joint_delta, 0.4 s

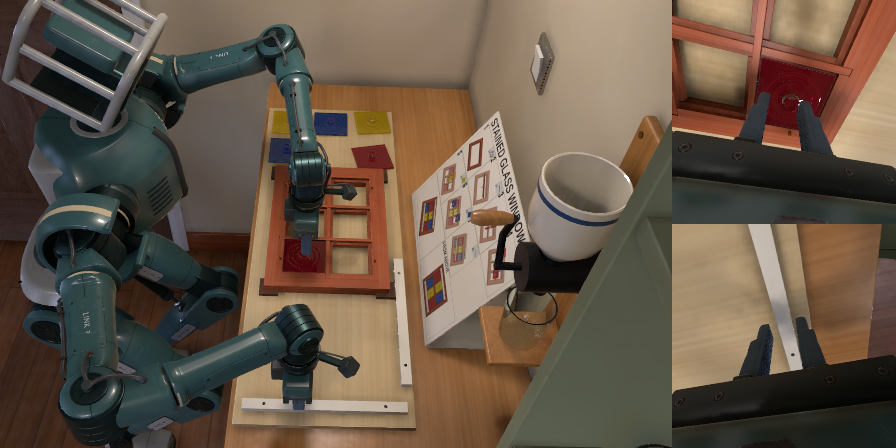R joints 112 76 -110 107 -85 89 -150, 410 -391 65, 0 0 -100, 0 -100 0, 28. L joints 109 6 -106 92 109 -76 81, 411 -44 70, 0 0 -100, 0 -100 0, 32. Torso joints 252. Base. Camera 438 -934 1118, 2 67 -74, 100 1 4

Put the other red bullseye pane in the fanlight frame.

L514618481525499484406500 B500500500
